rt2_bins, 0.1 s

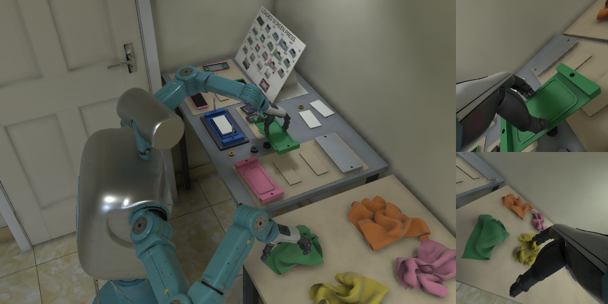R 474 -370 193, 0 0 -100, 100 0 0, 96, tips 15 -12 123, 21 106 124, 4 106 125. L 650 250 101, 1 0 -100, -98 -20 -1, 60, tips 15 -9 124, 21 -83 126, 4 -86 125. Base. Camera 163 -1114 1318, 15 72 -68, 97 -23 -2

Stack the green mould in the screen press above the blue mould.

0 128 128 128 128 128 128 0 128 128 128 128 128 128 128 128 128 120 136 132 128 128 128 134 128 128 128 128 128 128 128 128 128 128 128 128
